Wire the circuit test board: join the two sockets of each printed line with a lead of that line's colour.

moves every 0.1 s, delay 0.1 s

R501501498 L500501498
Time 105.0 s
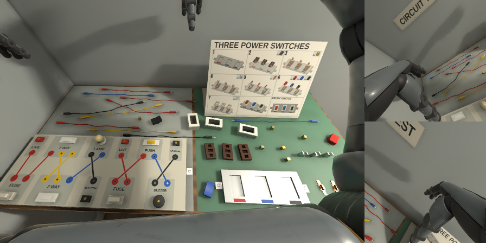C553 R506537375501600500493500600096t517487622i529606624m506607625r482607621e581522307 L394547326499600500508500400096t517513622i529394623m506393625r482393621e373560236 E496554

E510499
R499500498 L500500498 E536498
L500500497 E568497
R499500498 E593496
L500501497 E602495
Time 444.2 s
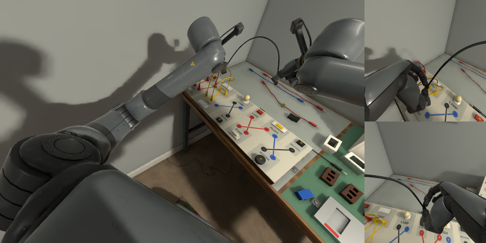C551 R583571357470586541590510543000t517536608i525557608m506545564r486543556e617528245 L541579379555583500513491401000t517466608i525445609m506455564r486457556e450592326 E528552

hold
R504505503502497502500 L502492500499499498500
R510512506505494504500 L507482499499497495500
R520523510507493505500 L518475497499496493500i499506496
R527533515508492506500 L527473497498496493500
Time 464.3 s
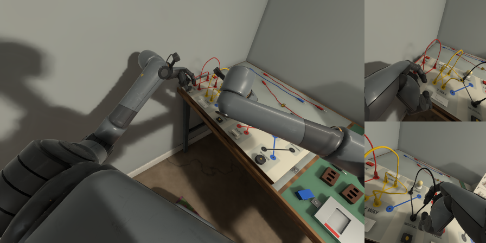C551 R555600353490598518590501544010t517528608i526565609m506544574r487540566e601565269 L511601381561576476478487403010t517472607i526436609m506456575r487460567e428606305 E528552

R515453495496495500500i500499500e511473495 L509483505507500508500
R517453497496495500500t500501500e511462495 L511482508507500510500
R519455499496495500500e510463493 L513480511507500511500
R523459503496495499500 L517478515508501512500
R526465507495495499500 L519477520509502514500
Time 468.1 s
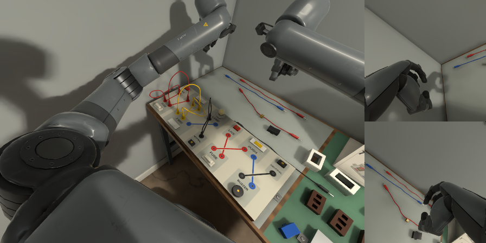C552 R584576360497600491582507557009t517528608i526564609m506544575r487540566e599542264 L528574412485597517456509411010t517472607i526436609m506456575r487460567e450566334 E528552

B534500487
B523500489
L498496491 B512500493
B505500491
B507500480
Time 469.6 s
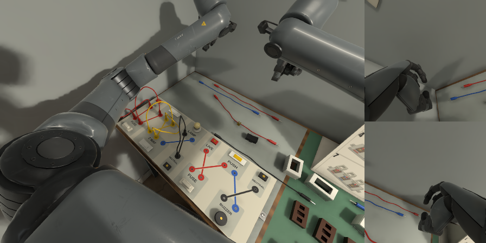C552 R585572357499600493582505558009t517528608i526564609m506544575r487540566e605542263 L528571409487597519456511411010t517472607i526436609m506456575r487460567e453566335 E528552

hold
hold
hold
R499498495 L498498495
hold
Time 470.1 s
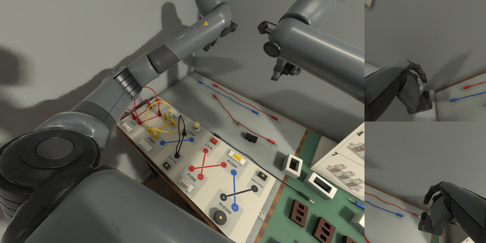C552 R586574358498600492582506558009t517528608i526564609m506544575r487540566e604542263 L529572410486597518456510411010t517472607i526436609m506456575r487460567e454566334 E528552

L500503501
hold
hold
hold
Le500485504
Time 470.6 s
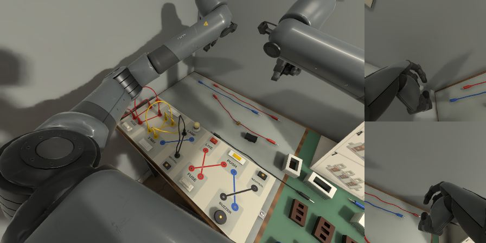C552 R586574359498600492582506558009t517528608i526564609m506544575r487540566e604542263 L529573411486597518456510411010t517472607i526436609m506456575r487460567e454566334 E528552

Le490473505
L498501499e490469505
Le494469504
Le496469502
Re495501505 Le499470501
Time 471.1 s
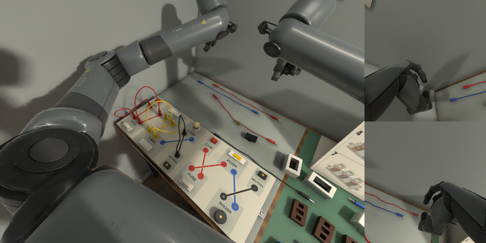C552 R586574359499600492582506558009t517528608i526564609m506544575r487540566e604542263 L529573411486597518456511411010t517472607i526436609m506456575r487460567e446553336 E528552

Le503472500
L498501498e503473499
Le505471498
Le509472498
Le511474497
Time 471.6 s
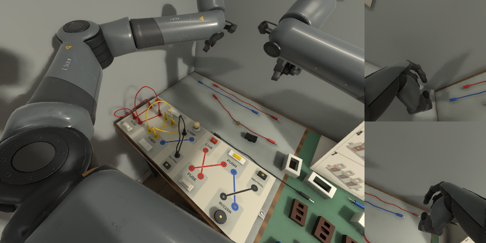C552 R586574359499600492582506558009t517528608i526564609m506544575r487540566e604542263 L529573411486597519456511411010t517472607i526436609m506456575r487460567e442536334 E528552

L499500499499500500500e514476497
Le515477496
L499501499500499500500e516477495
L499501498e519477495
Le517483496
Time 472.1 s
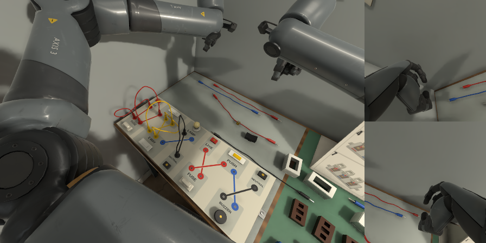C552 R586574359499600492582506558009t517528608i526564609m506544575r487540566e604542263 L529572411486597518456510411010t517472607i526436609m506456575r487460567e444520331 E528552

L498500498
hold
hold
hold
R501509496501500497500 L496510500501500501500
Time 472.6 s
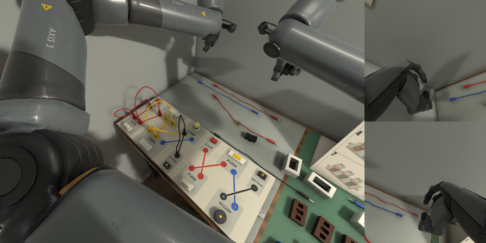C552 R586574359499600492582506558009t517528608i526564609m506544575r487540566e604542263 L529573411486597518456510411010t517472607i526436609m506456575r487460567e445515329 E528552

R503519494502501494500 L492520502
R505531494501501494500 L489532507501501501500
R506539495500501495500 L488540511500501501500e511519509
R506543497499501496500 L488544514499501501500e514521509
R506543498499501496500 L490543515499502500500e515525510
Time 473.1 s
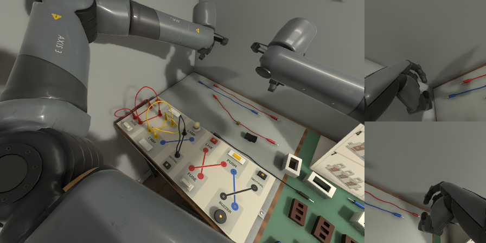C552 R588586357507600493583498556009t517528608i526564609m506544575r487540566e606548262 L525585414485597519455510411010t517472607i526436609m506456575r487460567e445520331 E528552

R505543499498502496500 L492543515498503500500e518528510
R503540500498501497500 L494541514497503500500e521528509
R502531501498501498500 L495536511497504500500e521526508
R501521500498501498500 L497529507497504499500
R500510498 L498515502
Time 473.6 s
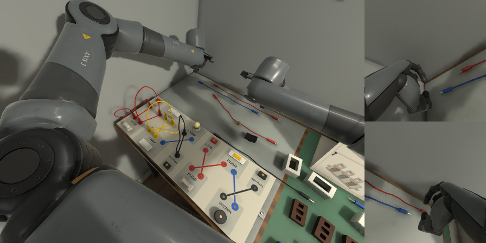C552 R591607357512599489584495555009t517528608i526564609m506544575r487540566e603556263 L521608422485598515450505413010t517472607i526436609m506456575r487460567e449531334 E528552

L498504498
hold
hold
R496505503495500496500
R493509506491500491500
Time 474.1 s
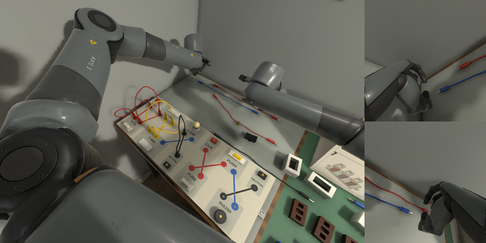C552 R592610358514598488584495554009t517528608i526564609m506544575r487540566e603557264 L521612423486598513449504414010t517472607i526436609m506456575r487460567e450533335 E528552

R490512508490499489500
R491514508490499490500
R492515507490500490500
R493516505490500489500
R493515502490499489500
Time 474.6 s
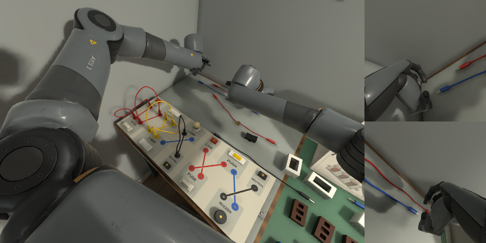C552 R588616362531590471582490556009t517528608i526564609m506544575r487540566e587559275 L521612423486598514449505414010t517472607i526436609m506456575r487460567e450533335 E528552

R495513500490499490500
R497512498494500494500
R499511496
R500510496
R500507496
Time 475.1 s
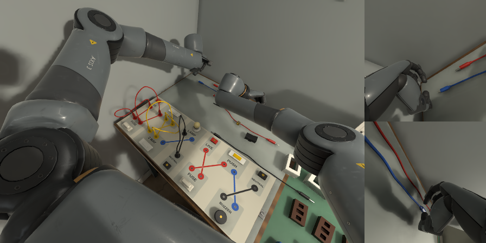C552 R587623363543580459581487558009t517528608i526564609m506544575r487540566e572564280 L521612423486598513449505414010t517472607i526436609m506456575r487460567e451533335 E528552

R500504496
hold
hold
hold
R500502496t500504500i500496501
R500501496
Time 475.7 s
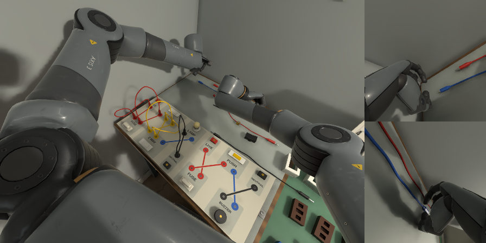C552 R587624363543581460580486558009t517528608i526564608m506544575r487540566e571565281 L521611423486598514449505414010t517472607i526436609m506456575r487460567e450533335 E528552

Ri499495500
Rt500502500i499495500
Ri499495500
Rt500502500i499495500
Rt500503500i500495500
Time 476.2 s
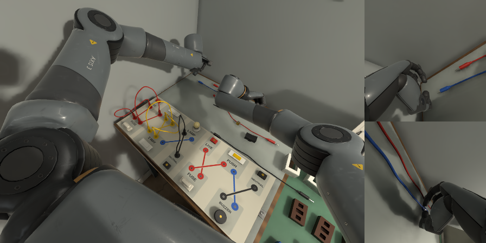C552 R587624363543581460580486558002t517533608i525558609m506544575r487540566e571565281 L521612423486598514449504414010t517472607i526436609m506456575r487460567e450533335 E528552

Rt500504500i500495500
R499502495t500501499i500498499
Rt501505497i500495496m500500498r500500498
Rt502509495i500491494m500500497r500500497
Rt502510495i499490494m500500497r500500497
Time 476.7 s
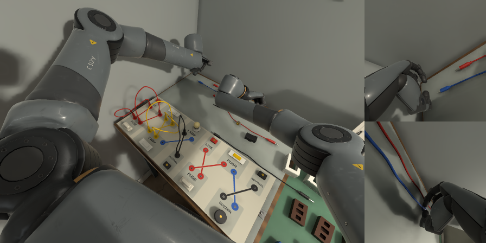C552 R587624363543581460580486558000t517534608i525555609m506544574r487541566e571565281 L521612423486598514449505414010t517472607i526436609m506456575r487460567e450533335 E528552

Ri499489494m500500497r500500497
R499500496500500501500t502510495m500500497r500500497
R499493496503500502500m500500497r500500497
R499484498506499504500t502509496i499491495m500500497r500500497e513488498
R498480500509499507500t502506497i500494496m500500497
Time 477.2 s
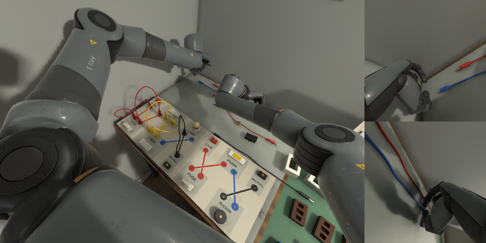C552 R587623363542582461581486558000t517534607i525555609m506544569r487541561e573564280 L521612423486598513449504414010t517472607i526436609m506456575r487460567e450533335 E528552

R497482501510500510500t502504498i500495497m500500497r500501497
R498486500510501511500m500500497
R499489499509502512500
R501492498508502513500t501505498m500501498r500501499
R502494497507502513500
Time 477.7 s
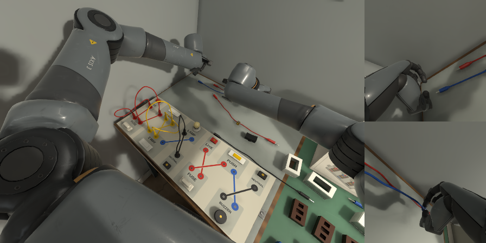C552 R585614365526594477583491555000t517534608i525555609m506544565r487542557e587558276 L521611423486598513449504414010t517472607i526436609m506456575r487460567e450533335 E528552

R502496497505503511500
R501498497503502508500
R500499498502501505500
hold
hold
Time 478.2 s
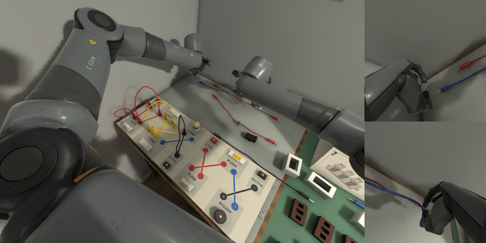C552 R585612365508598484585501552000t517534608i525555609m506545563r486542556e594558271 L521611423486598513449504414010t517472607i526436609m506456575r487460567e450533335 E528552

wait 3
R499500497
hold
R499500498
R499500498
hold
L499501497501500501500
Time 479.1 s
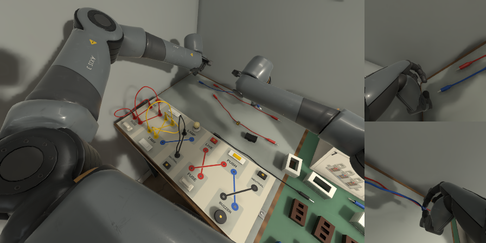C552 R585612365508598484585502552000t517534608i525555609m506545563r486542556e594558271 L521612423486598514449504414010t517472607i526436609m506456575r487460567e450533335 E528552

L502504495505500506500
L506508493509500510500
L509513491511500512500
L509515491512500513500
L508516491512500513500e531515501
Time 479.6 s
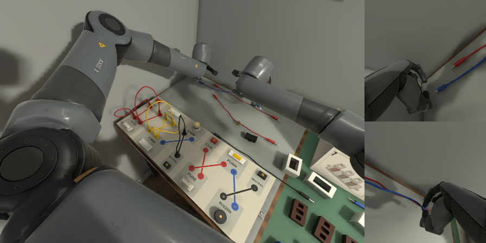C552 R585612365508598484585502552000t517534608i525555609m506545563r486542556e594558271 L524615422471592527448508415010t517472607i526436609m506456575r487460567e454535336 E528552

L506516492512500512500
L505516493512500512500
L503515495511500511500
L501513497507500507500
L500511498
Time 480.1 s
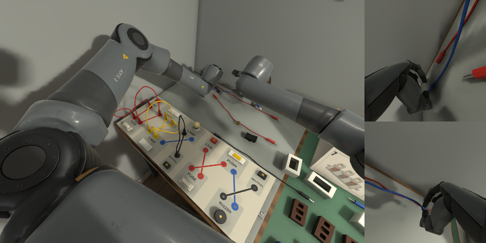C552 R585612365508598484585502552000t517534608i525555609m506545563r486542556e594558271 L527623419453576545445514418010t517472607i526436609m506456575r487460567e465541336 E528552

L498510498
L498508498
L498504498
hold
hold
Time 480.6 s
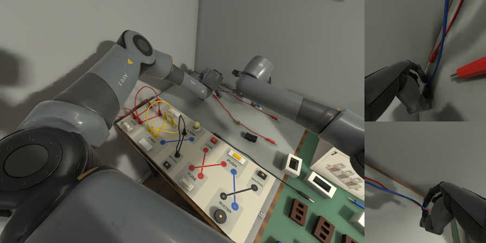C552 R585612365508599485585502552000t517534608i525555609m506545563r486542556e594558271 L527626419453575546445515418010t517472607i526436608m506456575r487460567e467544336 E528552

L498502499t500498501i500502501
L498501499t500496500i499504500
Li499505500
Lt500497500i499505500
Li499505500
Li499505500
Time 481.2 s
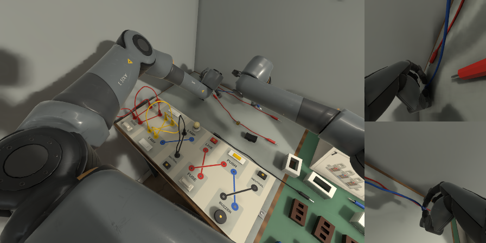C552 R585612365508598484585502552000t517534608i525555609m506545563r486542556e594558271 L527626420453576545445515418003t517468608i525440609m506456575r487460567e467544336 E528552

Lt500497500i499505500
Lt500496500i499505500
Lt500499500i500501500
Lt501498498i500503498m500500499r500500499
Lt502494496i500507495m500500497r500500497
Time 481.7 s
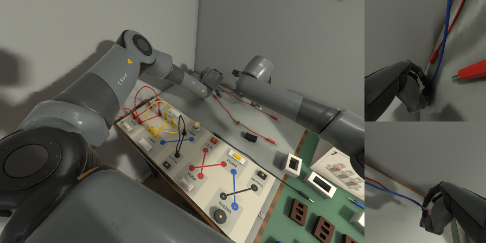C552 R585612365508599484585502552000t517534608i525555609m506545563r486542556e594558271 L527626420453576546445515418000t517466608i525444609m506456575r487460567e467544336 E528552

Lt502490495i499510494
Lm500500497r500500497
R500500498 L498500498m500500497r500500497
R500496497501501503500 L498493496500498496500i499510494m500500497r500500497
R500491496502502507500 L498484494501496492500t502490495m500500497r500500497e497495500
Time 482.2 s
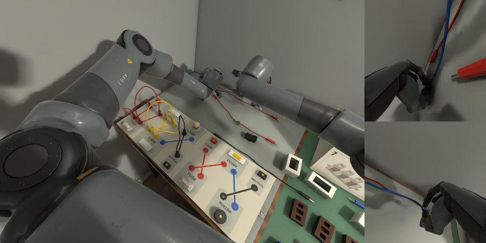C552 R585612364507599485585502552000t517534608i525555609m506545563r486542556e594558271 L527626419453576545445515418000t517466607i525445609m506456570r487460562e467544336 E528552

R501485492503504509500 L498475487502495488500t501493497i499507496m500500497r500500497e490487500
R502481487504505511500e512495491 L499471478502494486500t501496498i500505498m500500497e486485500
R504478482504505512500 L501469471501493485500t501495498m500500497r500499498e484485499
R505476479504506511500i499494496 L503470465500493485500t501494498i499507497
R506478477503507510500t501506498i499493496 L505473460500493485500t502493497i500508496m500499498r500499499
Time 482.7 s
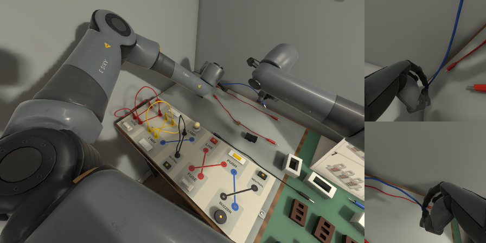C552 R586602359487599492588515545000t517534608i525555609m506545563r486542556e602556264 L528611409469585543460530413000t517466607i525445609m506456565r487459558e457534335 E528552

R506479476503507509500t501507497i499492495 L507474459499492486500t502492496i499508495r500499499
R507479475503507508500t502508496i500491494 L508476458498492487500t502490496i499509494r500499499
R508480475503508507500t502510496i499490494 L510477457497492487500t502489495i499510493r500499499e501491498
R509480475503508506500t502511495i499489493 L513478458497492488500e506490498
R509481474503508506500 L515478458497492488500
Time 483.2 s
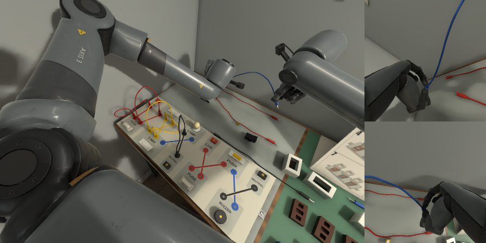C552 R590590346471596501590527534000t517534608i525555609m506545563r486542556e613555252 L534598387487592538482535408000t517466608i525445609m506455564r486458557e449527334 E528552

R509482474504509506500 L516479458496492488500
R510482475504509505500e510494480 L518479459495492488500
R510483476504510504500 L520479461495491488500
R510484476505510504500t503509496i499491494r500501500 L521480462495490488500
R510486477505510504500t503508497 L522481465494490488500t502491496i499509494e523497499
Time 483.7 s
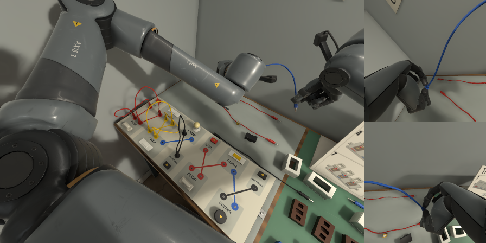C552 R595580334464592515592533521000t516534608i525555609m506545563r486542556e620552237 L544586365504595530505530405000t517466608i525445609m506455564r486457556e453523333 E528552

R511486479505511503500t502507497i499493495 L522482468494490488500t502494497i500506496e525496498
R510488482505512502500t502505498i500495496 L521483472494489489500t502495498i500505497
R508491484506512501500 L519486476493489489500
R506493486506511501500 L517488480493489489500
R505493489507511501500t501505498i500495497 L516490484493488490500t501494497i499506496
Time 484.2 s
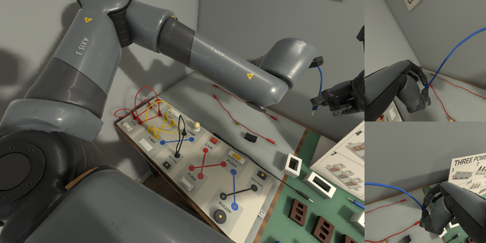C552 R600574325465587533593536504000t518534608i525555609m506545563r486543556e623550224 L557576350521595521530514406000t517466608i525445609m506455564r486457556e463521332 E528552

R504495492507512500500 L513492488493488491500t501492496i499507495
R503498493507511499500 L509494491494488491500t502491496i500508494
R501499496506508499500 L505497495495490492500t502493497i500507495
R499499498504506499500 L502499497496492494500t502494497i500506496
L500500498497496497500t501495498i499505497
